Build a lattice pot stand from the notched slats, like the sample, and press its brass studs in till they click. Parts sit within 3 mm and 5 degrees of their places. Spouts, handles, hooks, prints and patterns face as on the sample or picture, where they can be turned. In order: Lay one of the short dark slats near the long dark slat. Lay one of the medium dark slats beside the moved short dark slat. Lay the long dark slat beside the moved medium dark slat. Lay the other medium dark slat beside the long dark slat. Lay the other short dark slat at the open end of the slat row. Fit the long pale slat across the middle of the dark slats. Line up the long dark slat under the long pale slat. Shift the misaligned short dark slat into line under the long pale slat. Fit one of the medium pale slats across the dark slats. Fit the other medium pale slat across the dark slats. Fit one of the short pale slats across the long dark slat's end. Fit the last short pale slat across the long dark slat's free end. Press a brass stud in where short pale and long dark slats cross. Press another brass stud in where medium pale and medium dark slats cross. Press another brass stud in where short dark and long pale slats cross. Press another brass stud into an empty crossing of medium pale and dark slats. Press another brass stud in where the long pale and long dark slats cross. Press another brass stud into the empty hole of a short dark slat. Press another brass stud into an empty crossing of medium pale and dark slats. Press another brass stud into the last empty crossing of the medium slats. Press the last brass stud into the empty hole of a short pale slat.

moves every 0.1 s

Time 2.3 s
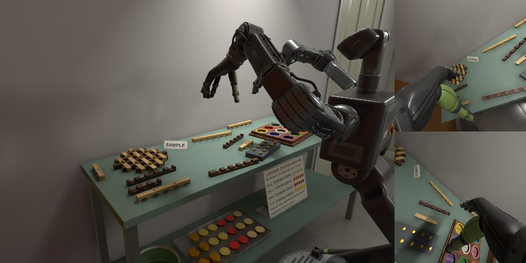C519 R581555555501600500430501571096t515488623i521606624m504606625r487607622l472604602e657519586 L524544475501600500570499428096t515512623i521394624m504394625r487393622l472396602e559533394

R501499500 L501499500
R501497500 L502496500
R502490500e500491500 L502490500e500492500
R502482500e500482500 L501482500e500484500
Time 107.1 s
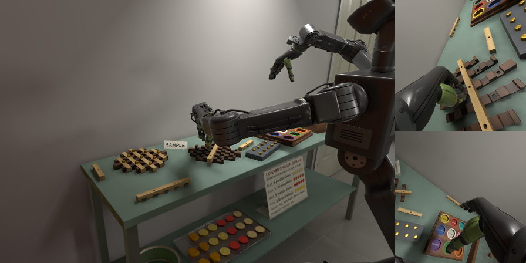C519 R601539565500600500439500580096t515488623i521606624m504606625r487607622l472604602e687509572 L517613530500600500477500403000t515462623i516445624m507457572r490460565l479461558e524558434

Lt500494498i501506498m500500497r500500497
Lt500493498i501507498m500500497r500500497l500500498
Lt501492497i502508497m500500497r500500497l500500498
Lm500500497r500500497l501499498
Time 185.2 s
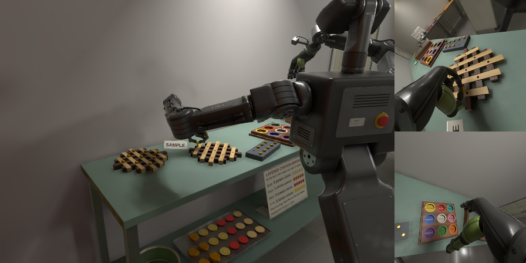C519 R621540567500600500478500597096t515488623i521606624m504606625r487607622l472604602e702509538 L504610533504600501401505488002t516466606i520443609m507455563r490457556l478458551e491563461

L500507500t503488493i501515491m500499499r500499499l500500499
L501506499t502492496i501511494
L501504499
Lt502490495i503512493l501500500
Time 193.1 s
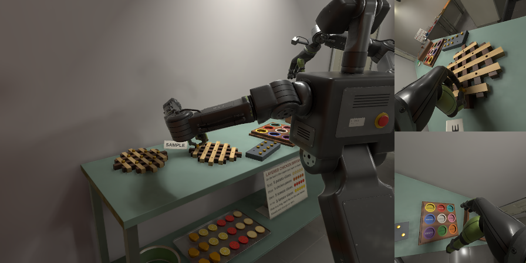C519 R621540567500600500478500597096t515488623i521606624m504606625r487607622l472604602e702509538 L504613534504599512401505489002t517466606i518443609m506454562r490456555l478458550e490563456

L501502500
L501506500
L501509499
L501511499
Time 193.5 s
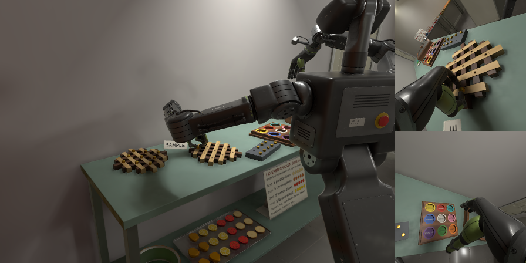C519 R621539567500600500478500597096t515488623i521606624m504606625r487607622l472604602e702509538 L504616534504599512401505489002t517466606i518443609m506454562r490456555l478458550e491564456

L500512499
L500513499e501501501
L500512499
L500513499
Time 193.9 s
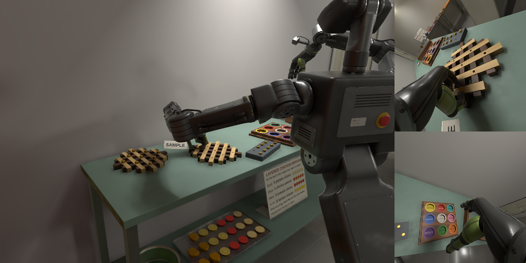C519 R621539567500600500478500597096t515488623i521606624m504606625r487607622l472604602e702509538 L504617534504599513401505489003t517466605i518443608m506454562r490456555l478458550e491564457

L500513499
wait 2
L500507498t501490496i502511495
L501501498t500500501i500501500
L501499498t500502500i500498500
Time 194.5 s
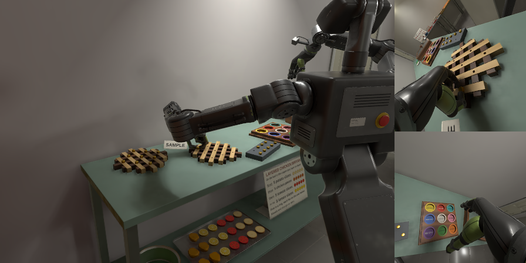C519 R621540568500600500478500597096t515488623i521606624m504606625r487607622l472604602e702509538 L504617534503599512401505489003t517466606i518442608m506454562r490456555l478458550e491564457

L501498499t500505500i500496500
L501497499t500507499i499491499m500501503r500501502l500501501
L502495498t500507500i499491499m500502507r500504504l501502505
L502493498t500502501i499495500m500502507r500502504l500501504
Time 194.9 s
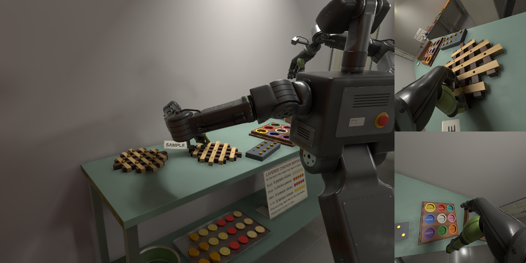C519 R621539567500600500478500597096t515488623i521606624m504606625r487607622l472604602e702509538 L504616534504599512401505489015t517474605i517432607m506456567r490459558l478460553e491564456

L501491499i500499500m500501507r500501506l501502504
L501487500t500499501m500500505r500500505l501501504
L503484500i500501500r500501504l501501504
L513481499500504500500r500500502
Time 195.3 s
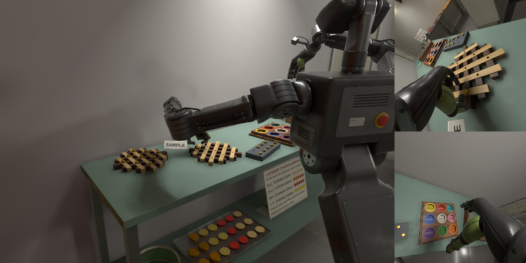C519 R620540568500600500478500597096t515488623i521606624m504606625r487607622l472604602e702509538 L505611534504599512401505489013t517473606i517433608m506457573r490460564l479461558e490562456

L525479499499508501500m500500501r500500502
L537482500498511501500l500500501
L545487500498514501500
L548491500498515501500
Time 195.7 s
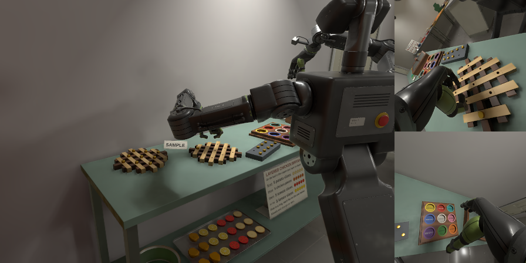C519 R621540567500600500478500597096t515488623i521606624m504606625r487607622l472604602e702509538 L519605534504599509400504505013t517473606i517433608m506457574r490460566l479461560e491563461

L549493500497515501500
L550495500497516501500e510508527
L549497500498516501500
L549499499498515501500
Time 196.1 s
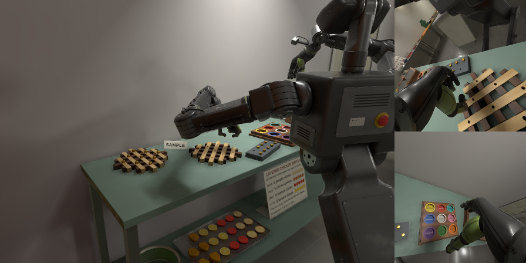C519 R621540568500600500478500597096t515488623i521606624m504606625r487607622l472604602e702509538 L543603534504600504405502531013t517473606i517433608m506457574r490460566l479461560e495567472

L550501499498515501500
L549503500499515502500
L549505500499515502500
L545507500498514502500
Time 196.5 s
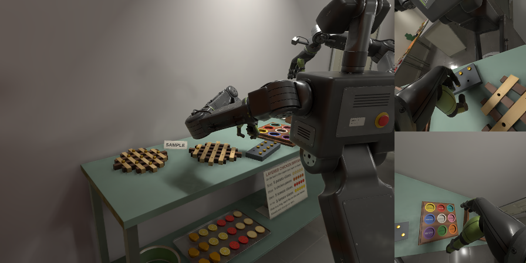C519 R621540568500600500478500597096t515488623i521606624m504606625r487607622l472604602e702509538 L564605534501600501415501552013t517473606i517433608m506457574r490460566l479461560e505572486

L541509500499513501500
L530511499500509501500
L518512499500506501500
L508508499
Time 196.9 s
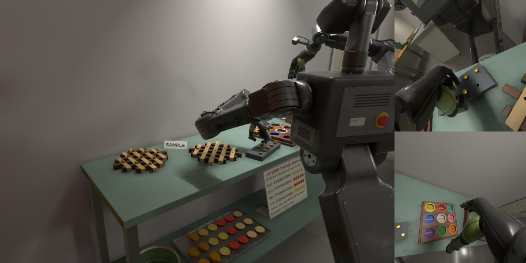C519 R621540568500600500478500597096t515488623i521606624m504606625r487607622l472604602e702509538 L575610534500600500422499562013t517473606i517433608m506457574r490460566l479461560e513576494

L503502499500501499500
hold
hold
hold
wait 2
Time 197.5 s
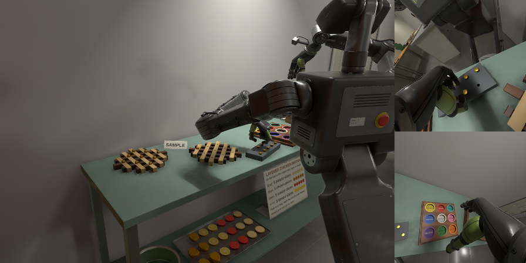C519 R621540568500600500478500597096t515488623i521606624m504606625r487607622l472604602e702509538 L575610534501600500422500563013t517473606i517433608m506457574r490460566l479461560e514576495

L499499498
hold
hold
hold
L501503500
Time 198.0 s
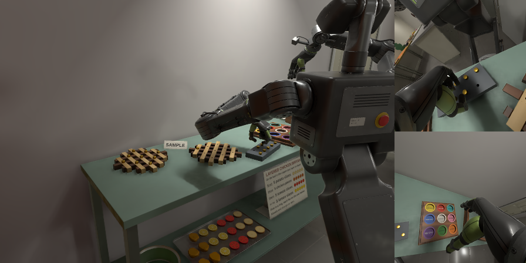C519 R621540568500600500478500597096t515488623i521606624m504606625r487607622l472604602e702509538 L575610533501600500422500563013t517473606i517433608m506457574r490460566l479461560e514576494

L501507501
L500509500
L500509499
L500508499
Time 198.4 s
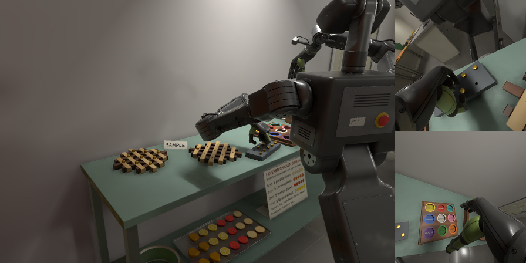C519 R621540568500600500478500597096t515488623i521606624m504606625r487607622l472604602e702509538 L575614534500600500422500563013t517473606i517433608m506457574r490460566l479461560e514577494

L500505499
L500502499
hold
hold
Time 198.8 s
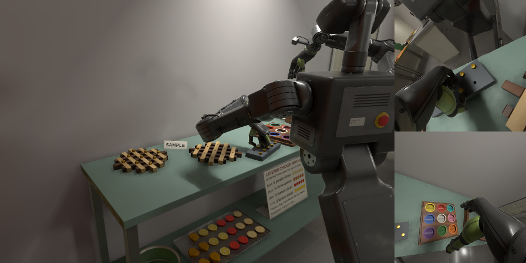C519 R621540568500600500478500597096t515488623i521606624m504606625r487607622l472604602e702509538 L575616534501600500422500563013t517473606i517433608m506457574r490460566l479461560e514578493

Lt500495500i500505500
hold
Li500505500
Li500505500
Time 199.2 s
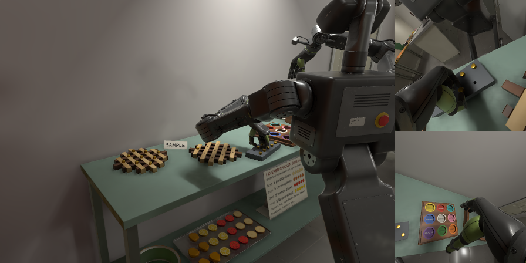C519 R621540568500600500478500597096t515488623i521606624m504606625r487607622l472604602e702509538 L575616534501600500422500563006t517468607i518438608m507457574r490460566l479461560e514578493

Lt500499500i500505500
Lt500498500i500505500
Lt500497500i500501500
Lt501498498i501503498
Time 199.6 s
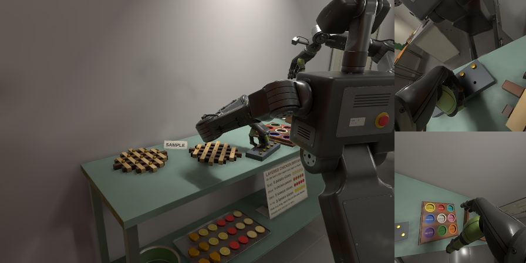C519 R621540568500600500478500597096t515488623i521606624m504606625r487607622l472604602e702509538 L575615534501600500422500563003t517467607i518441609m507457574r490460566l479461560e514578493

Lt501495497i501506496m500500497r500500497l501499498
Lt501493496i502509495
L501498499m500500497r500500497l501500497
L501495499t501491496i502510495m500500497r500500497l500500497
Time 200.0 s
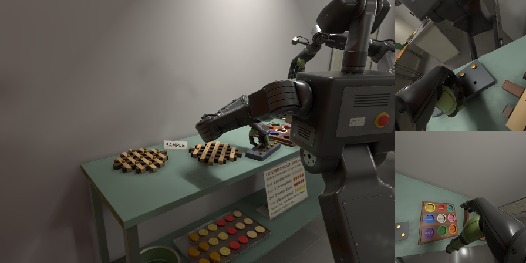C519 R621540568500600500478500597096t515488623i521606624m504606625r487607622l472604602e702509538 L575615534500600500422500563002t518466606i519442608m507457571r490460562l479461557e514578494

L500491499m500500497e499494504
L500486499m500500497r500500497l500500498e498492504
L498482498500499500500m500500497r500500497l500499498
L488479496500495500500
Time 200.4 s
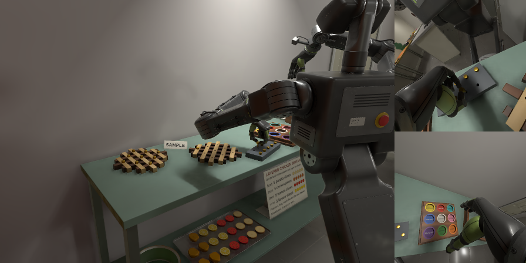C519 R621540568500600500478500597096t515488623i521606624m504606625r487607622l472604602e702509538 L574609534500600500421500561002t518466606i519443608m507457567r490460559l479460554e513575494

L475479494499490500500m500500497r500499498l500499498
L462483491499486499500
L453487488500483499500
L449492488500482499500m500499498r499499499l500499499
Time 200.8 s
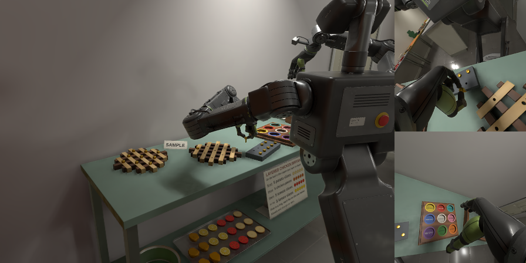C519 R621540568500600500478500597096t515488623i521606624m504606625r487607622l472604602e702509538 L557602530501600500409501542002t518466606i519443608m507456564r490459557l478459552e502571483

L450494488500482499500
L451497489500482499500
L450499489500483499500m500499500r500499499l500500499
L450502489500482499500
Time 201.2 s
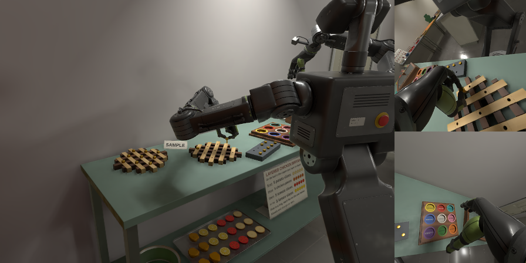C519 R621540567500600500478500597096t515488623i521606624m504606625r487607622l472604602e702509538 L534602525503600500401503516002t518466606i519443608m507455563r490458556l478458551e492565464

L451504489500482499500e488480464
L454506489500484499500e491480468
L460508490500485500500
L471511493500489500500
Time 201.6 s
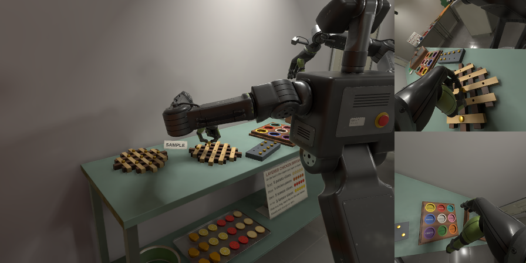C519 R620540567500600500478500597096t515488623i521606624m504606625r487607622l472604602e702509538 L515606521504600501400505492003t518466606i519443608m507455563r490457556l478458551e488557449

L482512496501493500500
L492508498
L498502498500499501500
L501499499
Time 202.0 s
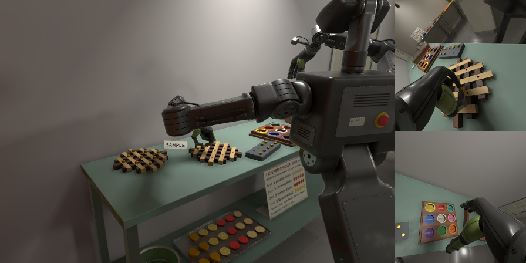C519 R621540568500600500478500597096t515488623i521606624m504606625r487607622l472604602e702509538 L511609521504600502401505488003t518466606i519443608m507455563r490457556l478458551e488556447

hold
L502498499500500500500
hold
L501499500t502489495i502512493
L501502501t502483491i503517489
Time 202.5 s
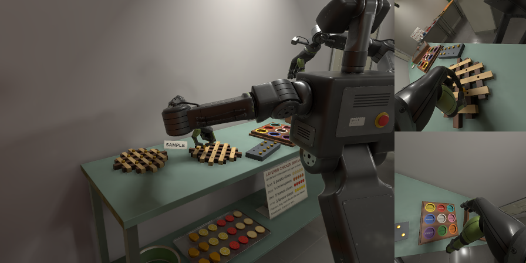C519 R621540567500600500478500597096t515488623i521606624m504606625r487607622l472604602e702509538 L511609521504600502401505487003t518466606i521443609m507455563r490457556l478458551e488556447

L501505502t503482489i503518487
L501507501t503481489i502520486
L501507500
L501506499i504519487
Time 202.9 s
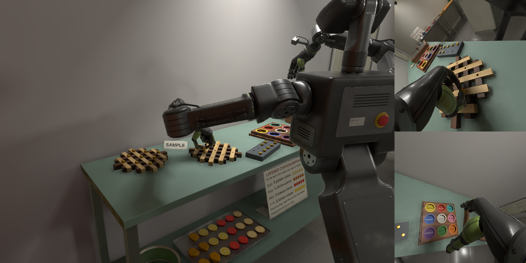C519 R621540568500600500478500597096t515488623i521606624m504606625r487607622l472604602e702509538 L511612521504600502401505487002t517466607i519443609m507455563r490457556l478458551e488557448

L501504499
hold
hold
L501503499
L501507499
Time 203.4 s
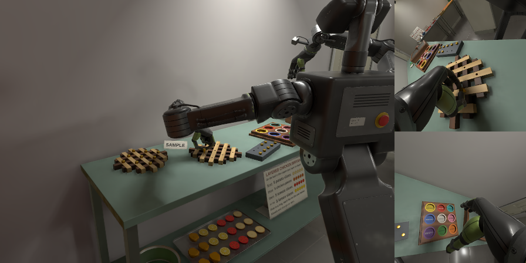C519 R621539567500600500478500597096t515488623i521606624m504606625r487607622l472604602e702509538 L511614521504600502401505487002t517466606i519443609m507455563r490457556l478458551e488558448

L500510499
L500512500
L500513500
L500515499
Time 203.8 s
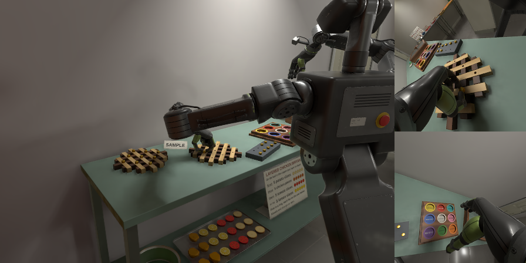C519 R621539567500600500478500597096t515488623i521606624m504606625r487607622l472604602e702509538 L511617521505600502401505487002t518466606i519443608m507455563r490457556l478458551e489559448

L499513499
L499514499
hold
hold
L500508499499500500500t501490496i502511495
